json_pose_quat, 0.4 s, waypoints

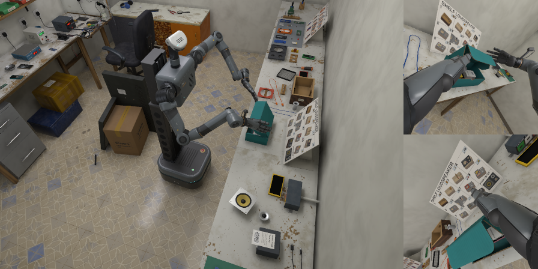R 657 -35 1043, 22 96 -16, 81 -27 -52, 28, tips 58 103 74, 33 143 97, 6 153 102, -22 144 97. L 479 198 974, -21 -93 -31, -98 19 10, 28, tips 58 -103 74, 33 -143 96, 6 -153 101, -22 -144 97. Base. Camera 810 -1252 2260, -28 59 -76, 92 38 -5
{"right": {"position": [0.657, -0.035, 1.043], "rotation": [0.530, -0.701, -0.294, -0.376], "gripper": 0.028, "thumb": [0.058, 0.103, 0.074], "index": [0.033, 0.143, 0.097], "middle": [0.006, 0.153, 0.102], "ring": [-0.022, 0.144, 0.097]}, "left": {"position": [0.479, 0.198, 0.974], "rotation": [0.478, 0.539, -0.603, 0.342], "gripper": 0.028, "thumb": [0.058, -0.103, 0.074], "index": [0.033, -0.143, 0.096], "middle": [0.006, -0.153, 0.101], "ring": [-0.022, -0.144, 0.097]}, "base": [0.000, 0.000, 0.000]}

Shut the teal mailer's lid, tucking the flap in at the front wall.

{"right": {"position": [0.674, 0.006, 1.080], "rotation": [0.557, -0.741, -0.235, -0.292], "index": [0.034, 0.143, 0.097], "ring": [-0.021, 0.144, 0.098]}, "left": {"position": [0.447, 0.190, 0.984], "rotation": [0.491, 0.488, -0.689, 0.215], "index": [0.034, -0.143, 0.096], "middle": [0.006, -0.152, 0.102]}}
